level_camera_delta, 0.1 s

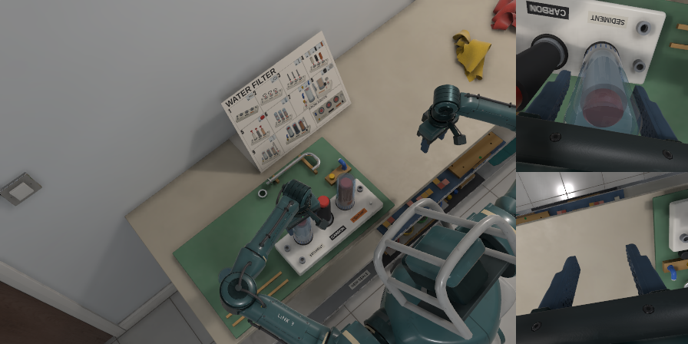R 327 1330 769, 0 100 0, -78 0 -62, 54. L -63 1423 575, -1 100 0, -83 -1 -55, 70. Base. Camera 2393, -12 88 47, 99 13 0

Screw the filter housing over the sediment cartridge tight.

R500500500 L500500500500446500500 B500500500
